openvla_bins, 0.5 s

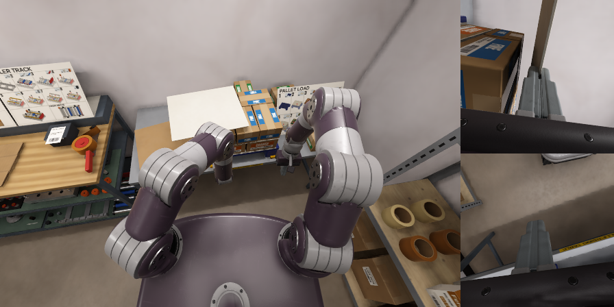R 241 82 852, 0 66 75, -100 0 0, 0. L -80 -96 859, -24 -82 51, 1 -53 -85, 2. Base. Head 0 58. Camera 1001, 0 -53 -85

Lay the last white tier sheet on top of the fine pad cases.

128 128 128 128 128 128 0 223 121 132 128 133 137 0 128 128 128 128 128
